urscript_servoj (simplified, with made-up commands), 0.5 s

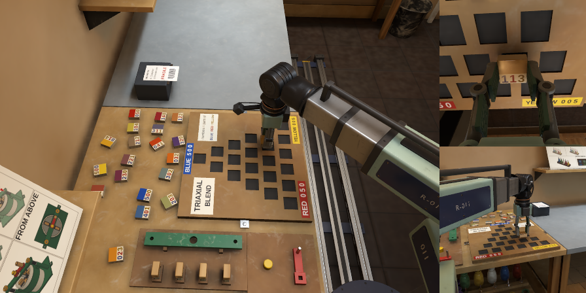R joints 45 90 69 69 0 -89 -45, 474 -423 57, 0 0 -100, -1 -100 0, 35. Torso joints 648. Base. Camera 595 210 842, 2 -60 -80, -100 -3 0
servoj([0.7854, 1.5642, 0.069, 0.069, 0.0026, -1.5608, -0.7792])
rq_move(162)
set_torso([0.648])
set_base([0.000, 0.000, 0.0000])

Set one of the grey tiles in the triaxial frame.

servoj([0.7971, 1.5483, 0.068, 0.068, -0.0021, -1.5505, -0.7941])
rq_move(183)
